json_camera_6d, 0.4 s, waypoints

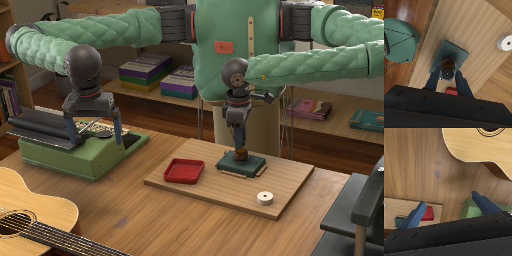R -245 28 1518, 8 88 47, -99 0 16, 110. L 138 38 1704, 8 88 47, -28 47 -84, 36. Camera 949, -7 -88 -47
{"right": {"position": [-0.245, 0.028, 1.518], "rotation": [-0.145, 0.476, -0.867, -0.987, -0.003, 0.164], "gripper": 0.110}, "left": {"position": [0.138, 0.038, 1.704], "rotation": [0.957, 0.067, -0.282, -0.280, 0.469, -0.838], "gripper": 0.036}}

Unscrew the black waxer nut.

{"right": {"position": [-0.244, 0.027, 1.518], "rotation": [-0.145, 0.475, -0.868, -0.987, -0.004, 0.163], "gripper": 0.110}, "left": {"position": [0.138, 0.036, 1.705], "rotation": [0.538, 0.358, -0.763, -0.839, 0.311, -0.446], "gripper": 0.036}}
